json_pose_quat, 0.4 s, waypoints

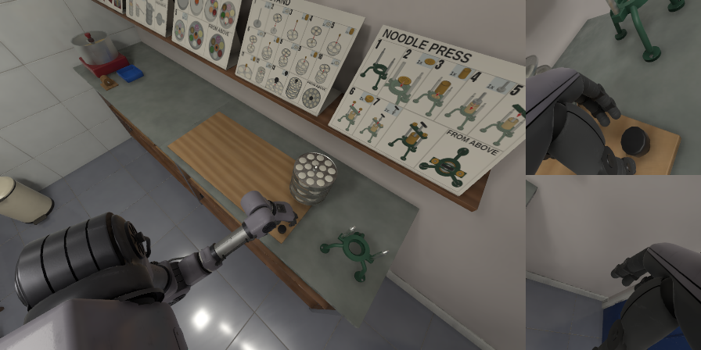R 523 -317 283, 0 -13 -99, 99 -11 1, 96, tips 15 -12 123, 26 105 124, 5 106 125, -16 106 122, -40 102 103. L 416 244 69, 0 0 -100, -93 38 0, 48, tips 15 -15 124, 23 -78 125, 5 -78 125, -11 -40 66, -27 -38 60. Base. Head 56 57. Camera 199 58 850, 30 46 -84, 83 -55 0
{"right": {"position": [0.523, -0.317, 0.283], "rotation": [0.047, 0.745, 0.664, -0.042], "gripper": 0.096, "thumb": [0.015, -0.012, 0.123], "index": [0.026, 0.105, 0.124], "middle": [0.005, 0.106, 0.125], "ring": [-0.016, 0.106, 0.122], "little": [-0.040, 0.102, 0.103]}, "left": {"position": [0.416, 0.244, 0.069], "rotation": [0.003, 0.559, -0.829, 0.000], "gripper": 0.048, "thumb": [0.015, -0.015, 0.124], "index": [0.023, -0.078, 0.125], "middle": [0.005, -0.078, 0.125], "ring": [-0.011, -0.040, 0.066], "little": [-0.027, -0.038, 0.060]}, "base": [0.000, 0.000, 0.000], "head": [0.984, 0.992]}

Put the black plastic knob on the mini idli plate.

{"right": {"position": [0.523, -0.318, 0.283]}, "left": {"position": [0.412, 0.239, 0.063], "gripper": 0.040, "thumb": [0.015, -0.020, 0.124], "index": [0.023, -0.077, 0.125], "middle": [0.005, -0.076, 0.125]}}
